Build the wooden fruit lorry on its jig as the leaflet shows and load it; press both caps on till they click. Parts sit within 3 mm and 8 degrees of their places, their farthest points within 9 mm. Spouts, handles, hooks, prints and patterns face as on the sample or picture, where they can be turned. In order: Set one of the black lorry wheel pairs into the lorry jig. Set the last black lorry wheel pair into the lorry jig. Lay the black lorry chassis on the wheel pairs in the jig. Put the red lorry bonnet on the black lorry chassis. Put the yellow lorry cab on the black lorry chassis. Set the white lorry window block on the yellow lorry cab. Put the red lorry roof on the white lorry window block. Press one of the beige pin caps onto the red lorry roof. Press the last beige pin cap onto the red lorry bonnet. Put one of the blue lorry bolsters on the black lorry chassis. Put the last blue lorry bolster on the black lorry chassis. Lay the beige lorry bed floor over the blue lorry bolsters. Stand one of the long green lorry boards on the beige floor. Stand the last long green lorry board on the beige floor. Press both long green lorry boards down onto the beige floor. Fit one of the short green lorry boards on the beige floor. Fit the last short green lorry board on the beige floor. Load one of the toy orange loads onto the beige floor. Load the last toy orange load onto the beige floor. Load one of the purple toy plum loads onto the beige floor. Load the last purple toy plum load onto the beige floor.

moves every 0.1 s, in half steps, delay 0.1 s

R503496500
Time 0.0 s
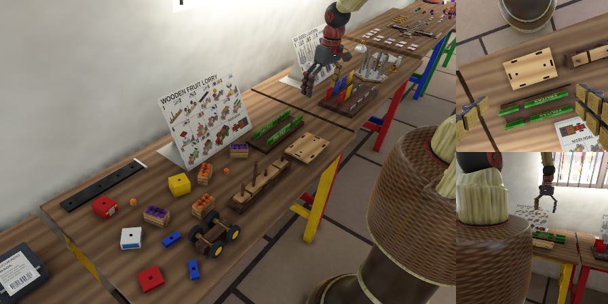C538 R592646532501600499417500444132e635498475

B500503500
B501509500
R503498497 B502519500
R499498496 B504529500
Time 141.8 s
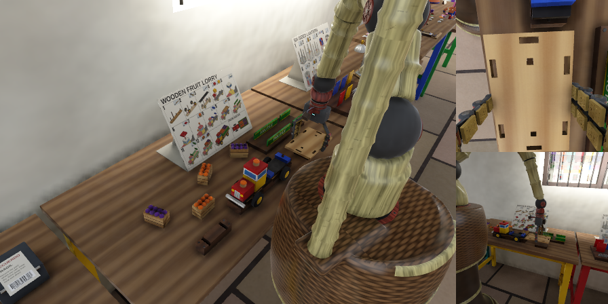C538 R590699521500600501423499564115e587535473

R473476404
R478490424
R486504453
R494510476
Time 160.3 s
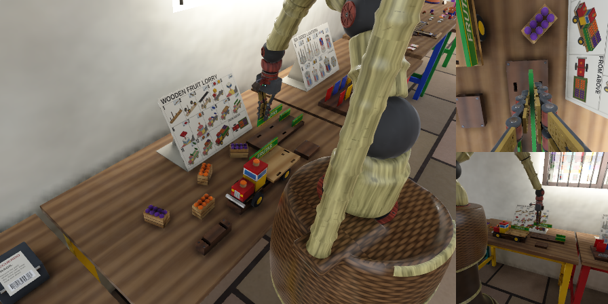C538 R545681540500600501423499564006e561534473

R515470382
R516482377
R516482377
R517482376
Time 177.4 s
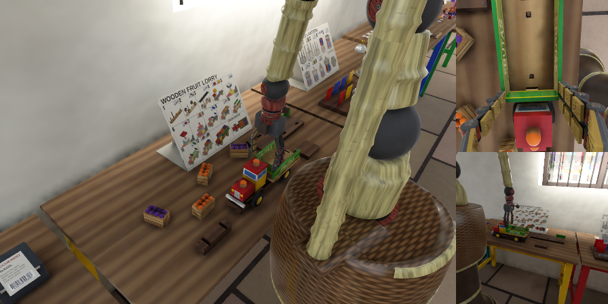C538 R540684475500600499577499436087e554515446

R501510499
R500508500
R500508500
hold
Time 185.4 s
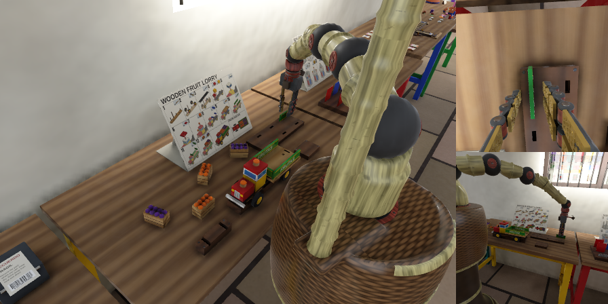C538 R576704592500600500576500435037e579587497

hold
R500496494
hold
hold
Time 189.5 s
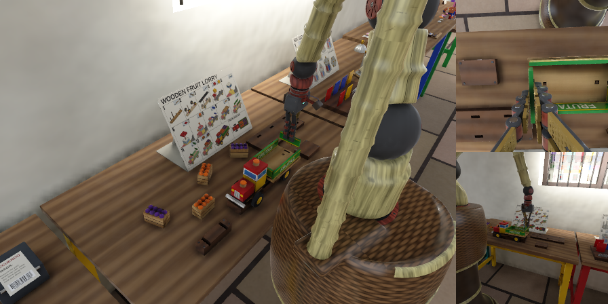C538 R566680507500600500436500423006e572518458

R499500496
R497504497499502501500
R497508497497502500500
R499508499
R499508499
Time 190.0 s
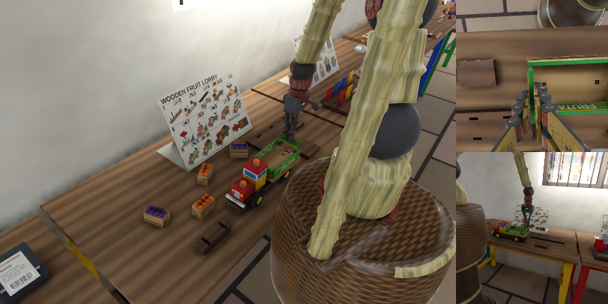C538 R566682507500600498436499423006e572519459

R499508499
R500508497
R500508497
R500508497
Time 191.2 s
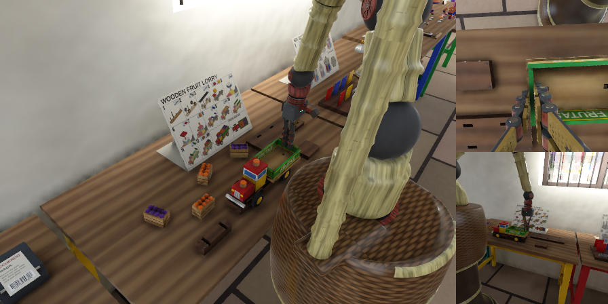C538 R566689507500600498436499423006e572524463

hold
R500500497
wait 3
R500502497
R500504497
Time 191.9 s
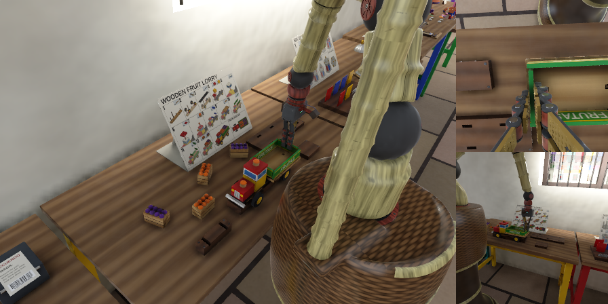C538 R566689507501600499436499423006e571525464

R500508497
R500508497
hold
hold
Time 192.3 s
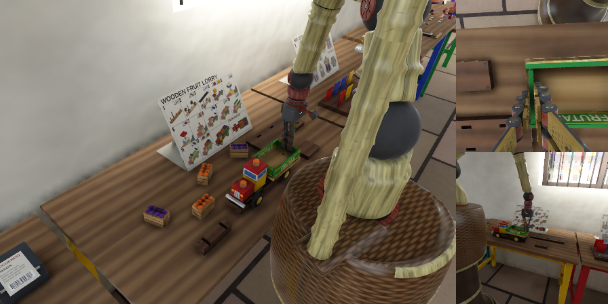C538 R566691507501600499436499423006e571526465

hold
R500498497
R500496497500500500511
hold
hold
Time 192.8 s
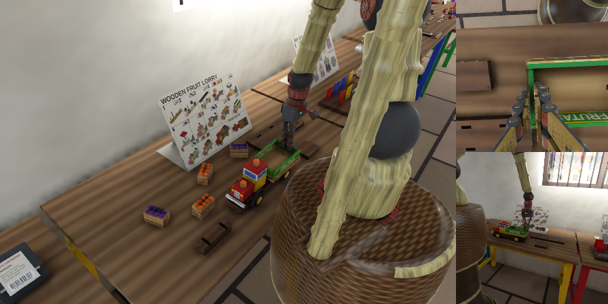C538 R566690507501600498436499423006e571526465

hold
hold
hold
R500494497
R500486497
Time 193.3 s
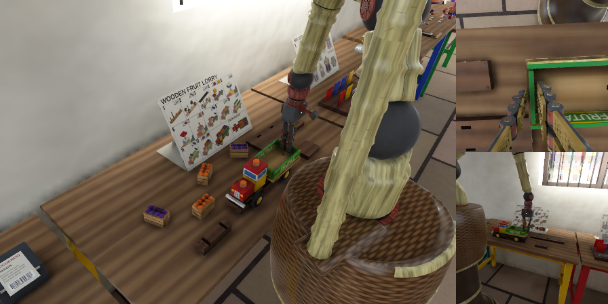C538 R566691507501600498436499423017e571526465

R499476496500500500540
R493458496500500500540
R485448493500502500540
R457452486500508500540
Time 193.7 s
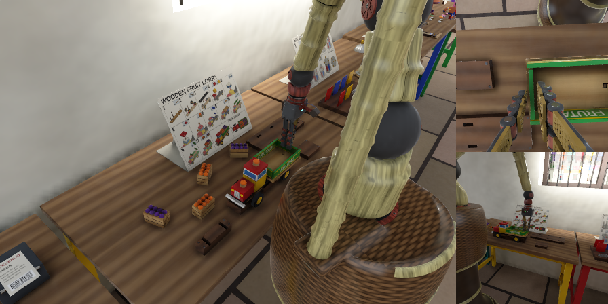C538 R566687507500600498436499423017e571523462

R427466475500516500540
R395484467500530500540
R379498463500544500534
R371506460501556501500
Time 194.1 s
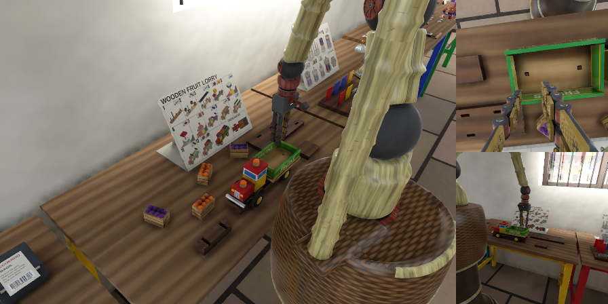C538 R553680503501600499428500431037e564517456

R369510461501560501500
R371510460500562503500
R371512460500562503500
R372512461500562503500
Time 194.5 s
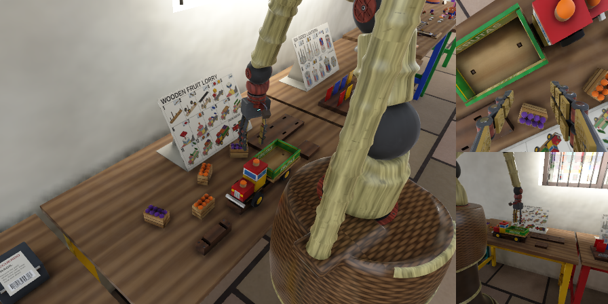C538 R527682496502600500406501465062e548519452

R372514461500560503500
R377518463500552503500
R388526466500542503500
R414536474500526503500
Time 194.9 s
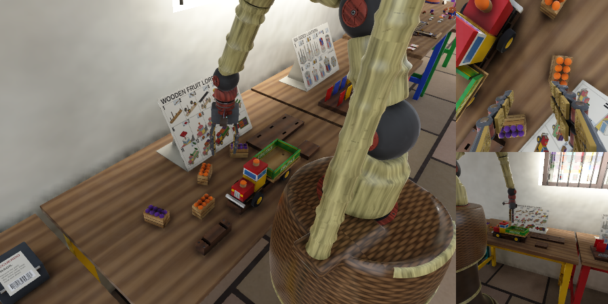C538 R501685488502600500400502505062e532524448

R442544483501514504500
R473540492
R494528497498502504500
R503512500
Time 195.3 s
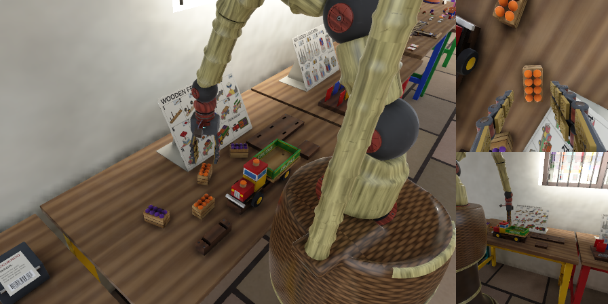C538 R487694484501600501402501517062e522532447

hold
hold
hold
hold
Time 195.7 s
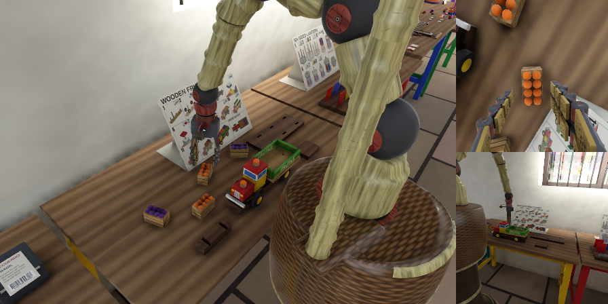C538 R487695484500600500402500518062e522533448

hold
R506498503
hold
R506496500
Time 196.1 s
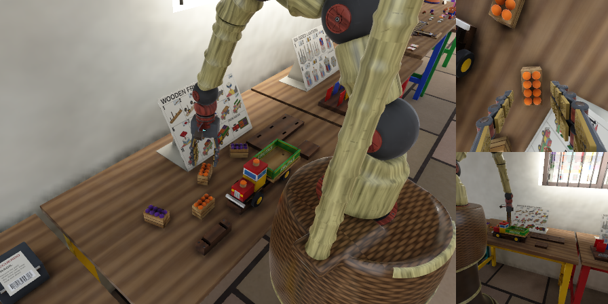C538 R487696484500600500402500518062e522534448

hold
hold
hold
R501504499
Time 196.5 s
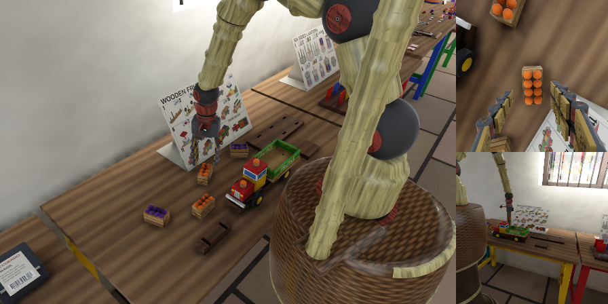C538 R488695485500600500402500518062e522533448

R500512500
R500526497
R500534500
R503532497
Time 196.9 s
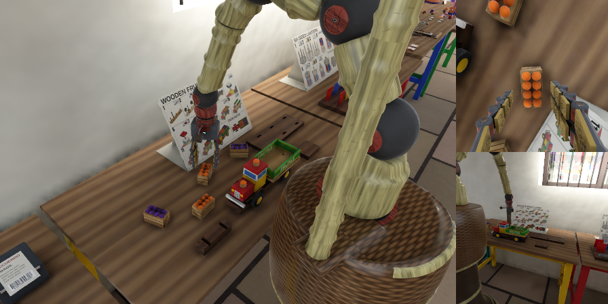C538 R487699484500600500402500518062e521536449

R503520500501502501470
R501508499
R503502500
hold
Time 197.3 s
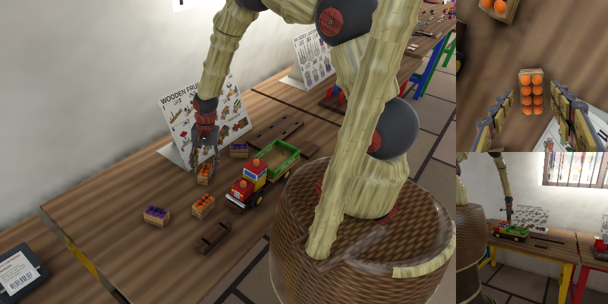C538 R487704484500600500402500519060e520540451

hold
hold
hold
hold
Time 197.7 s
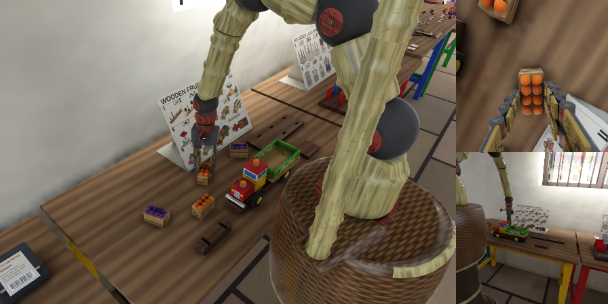C538 R487704485500600500402500519040e520540451

hold
hold
R501486499500500500490
R503472497
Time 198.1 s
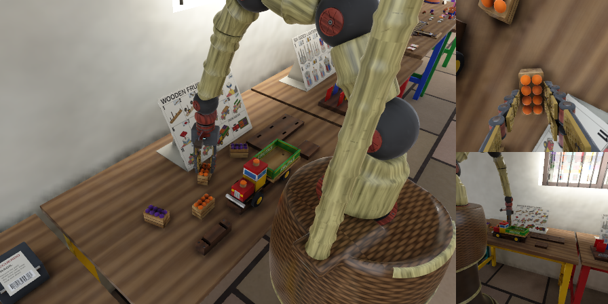C538 R487704484500600500402500519039e520540451

R503448500
R510426502
R518402510
R532390516499502499500
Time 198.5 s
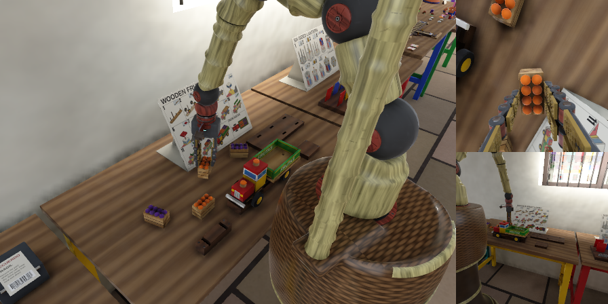C538 R488693485499600500402499519039e523533448

R552404525499508499500
R574426532499516499500
R600446524499526499500
R619450512499536499500
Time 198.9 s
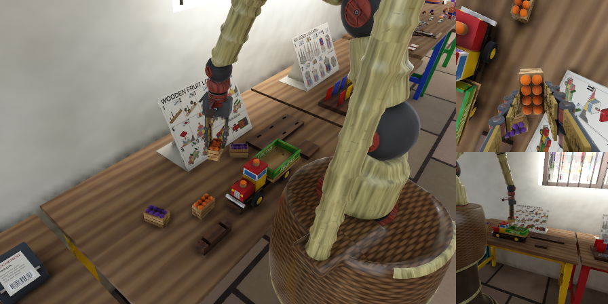C538 R499676490499600500403499526039e534519445

R632452488500540497500
R632450474501542499500
R633454463500540497500
R630462460499536499500
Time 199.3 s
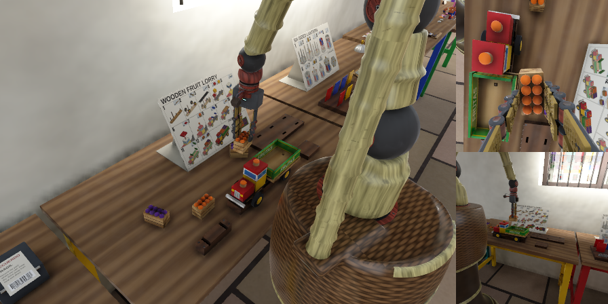C538 R524666487499600501414499551039e549509441

R620484464499524499500
R604510467499514499500
R574540477
R546554487500502497500
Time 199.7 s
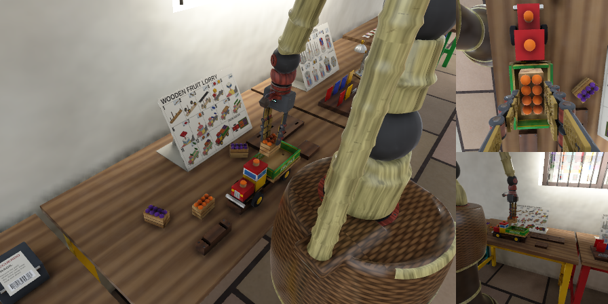C538 R547665480499600500423499564039e563502435

R520552492
R507534496
R502514496
hold
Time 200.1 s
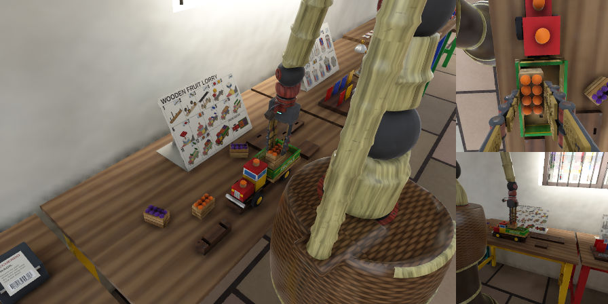C538 R550674480500600500423500564039e563508441

R503496497
hold
hold
R503504500
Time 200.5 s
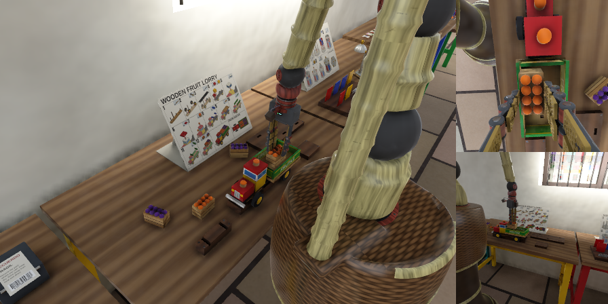C538 R551674479500600500423500564039e563508442

R503512500
R504524499
R503532500
R503534497
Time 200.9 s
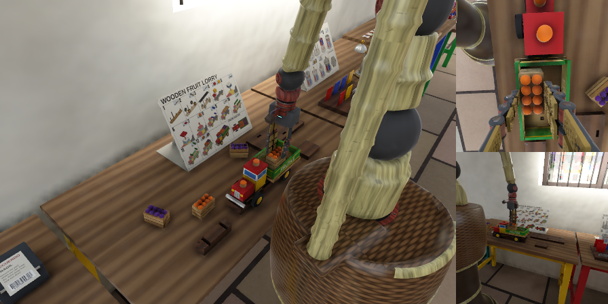C538 R551678480500600500423500564039e563510444

R501530499
R500520497
R500512497
hold
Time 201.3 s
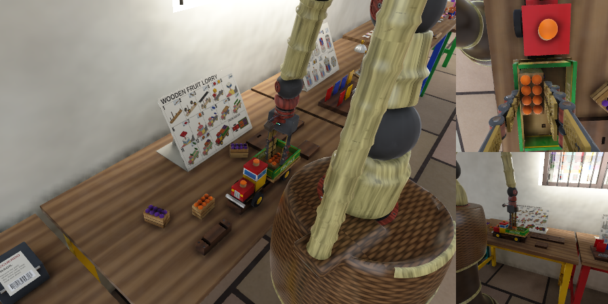C538 R551684480500600500423500564039e561515449

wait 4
R500498497
hold
hold
hold
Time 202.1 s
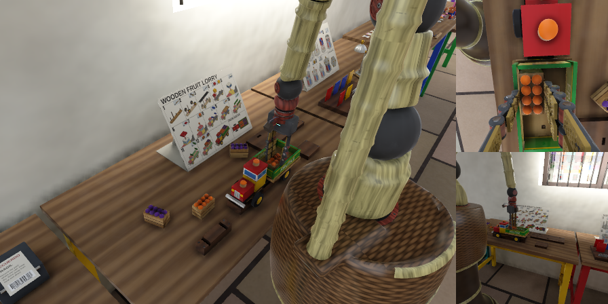C538 R551685479500600500423500564039e561516449

R503496497500500500511
hold
hold
hold
hold
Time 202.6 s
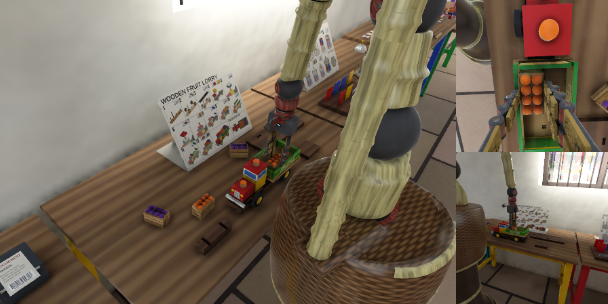C538 R551685479500600500423500564041e561516449

hold
hold
R500490497
R500476497500500500536
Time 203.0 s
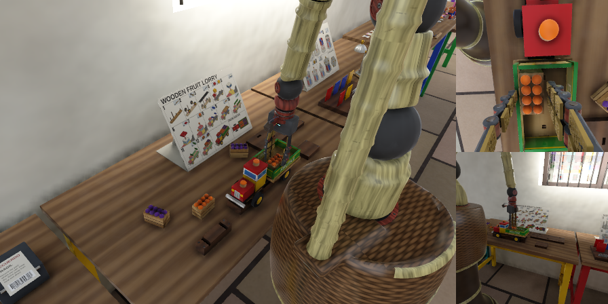C538 R551685479500600500423500564050e561516449

R497456497500498500500
R493438496500496500500
R475426485500486500500
R453428470500474500500
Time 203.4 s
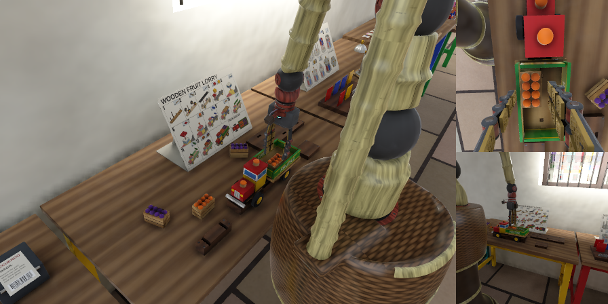C538 R550676479500600500422500562056e562510444

R425446456500456500500
R405470444500438500500
R396492439499426499500e438496473
R394506438497422500500e434508483
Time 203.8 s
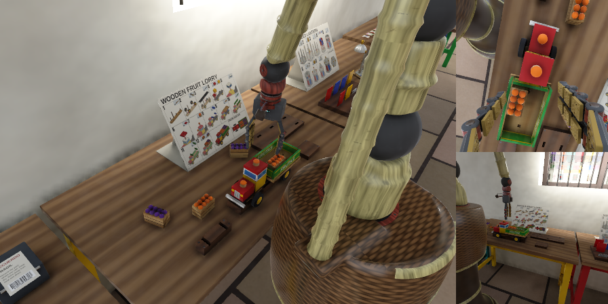C538 R534666470500600501406500533086e557503432

R396510439499422501500e434514483
R398512439499422501500e437518480
R398510439500420503500e436518478
R400518441497420503500e431524483
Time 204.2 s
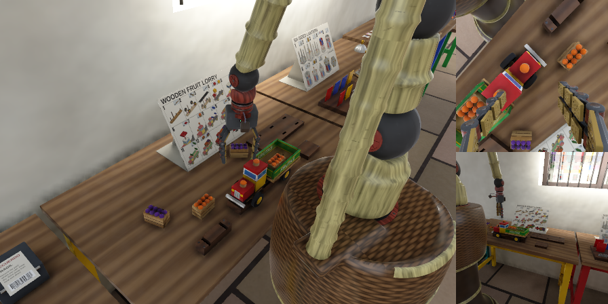C538 R513669458502600501402502480086e545504426

R402532444497420503500e425534488
R409552448499424501500e417550496
R429576457499436501500
R450590468500450503500
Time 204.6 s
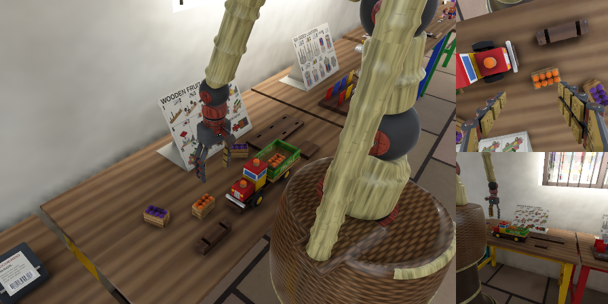C538 R494677447502600501426502432086e530510423

R474588481498468504500
R490574490498484504500
R499550496
R503532497
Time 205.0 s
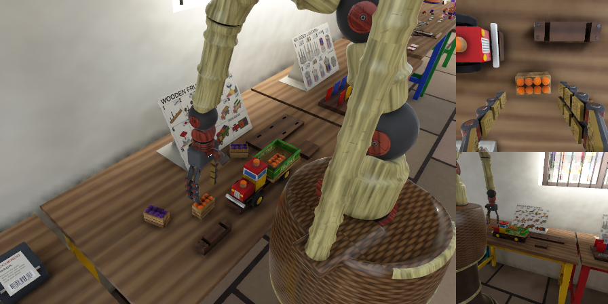C538 R488693444501600500441500419086e517523426

R501514499
hold
hold
R503496500
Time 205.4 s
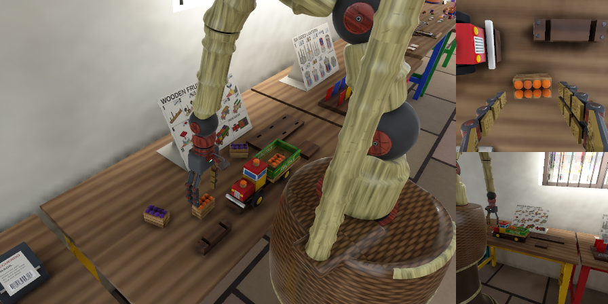C538 R488696444500600500441500419086e515527427

hold
hold
hold
R504496502
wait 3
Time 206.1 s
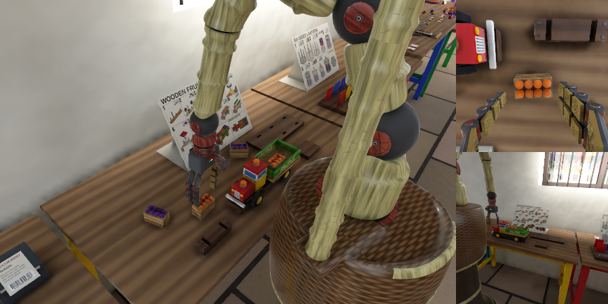C538 R489696444500600500441500419086e515527428

R501502499
R502508496
R502518496
R502522496
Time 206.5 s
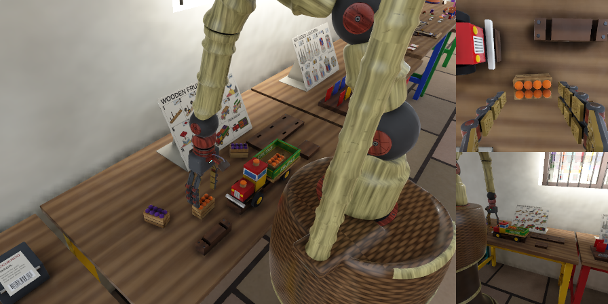C538 R488698444500600500441500419086e515528428

R503520497
R503512497500500500469
R503506497
R504502499
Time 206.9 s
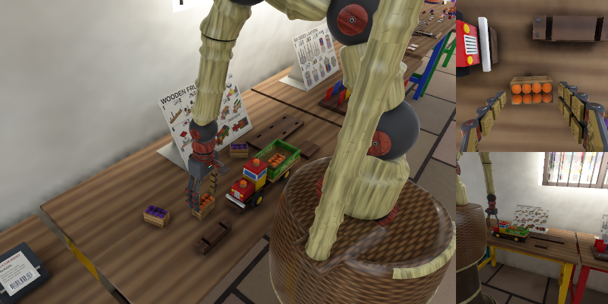C538 R488702443500600500441500419086e513531429

R503500500
hold
hold
hold
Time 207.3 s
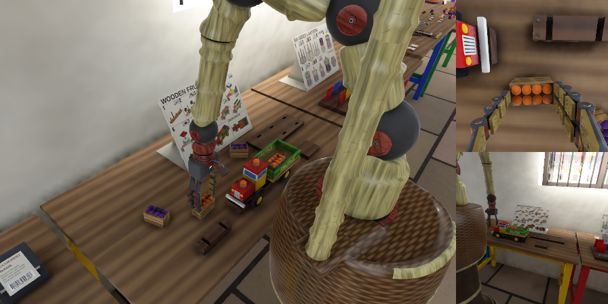C538 R488702443500600500441500419068e512532429

hold
hold
hold
R503486500
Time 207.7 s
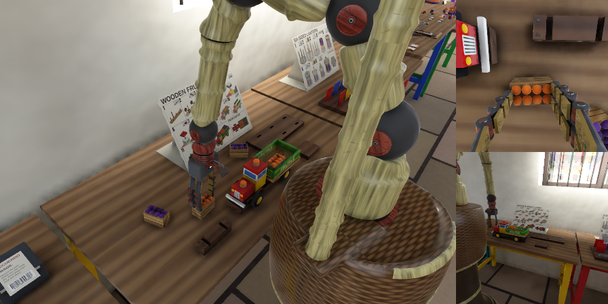C538 R488702443500600500441500419063e512532429

R503472500
R503448500
R506426500
R510402505
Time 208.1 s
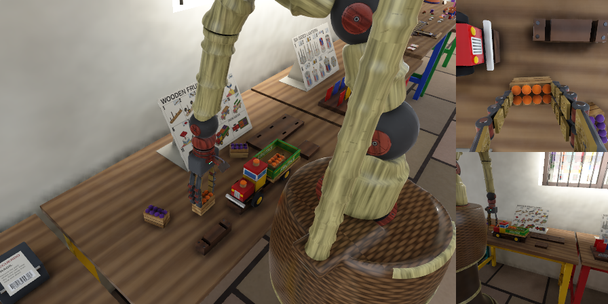C538 R489696444500600500441500419063e515528427

R515388510
R524382519500502500500
R535386528
R551400540500504497500
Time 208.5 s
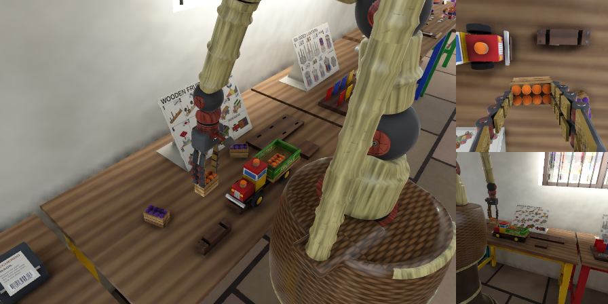C538 R492674446499600500440500420063e527512422

R566416553
R582444563500504497500
R590466572
R598484575
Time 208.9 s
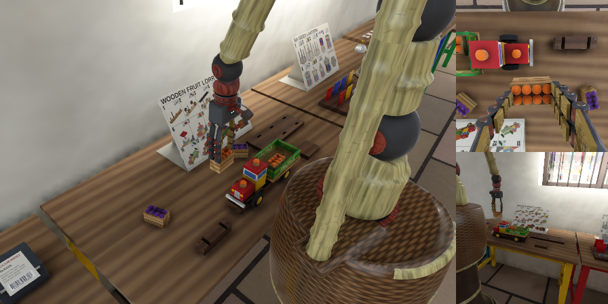C538 R505660457500600500439499421063e543500420

R598488578501502499500
R598490575501504499500
R598492575
R596502575
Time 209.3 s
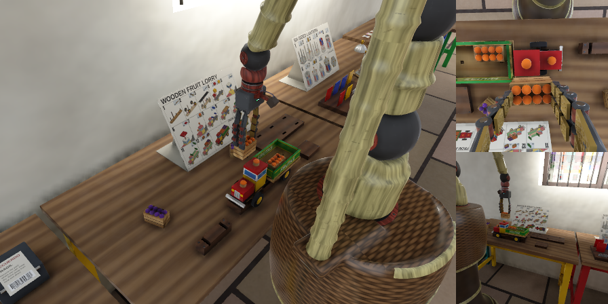C538 R524658472499600499437499422063e553499426

R593514572503502497500
R576534557
R553546541501502499500
R529546519
